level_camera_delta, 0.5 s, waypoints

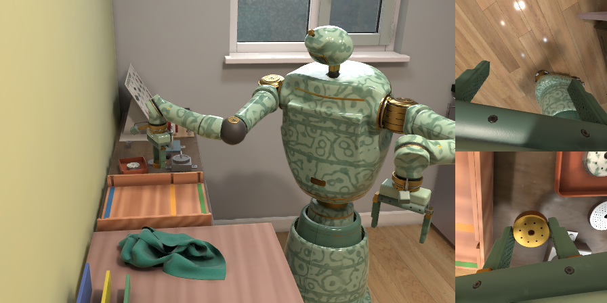R -238 714 1616, 0 100 1, -50 -1 86, 48. L 441 639 1047, 0 100 0, -81 0 58, 110. Camera 779, 1 38 92, 100 -2 0

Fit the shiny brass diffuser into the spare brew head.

R553466571500483500490 L500500500500500500500
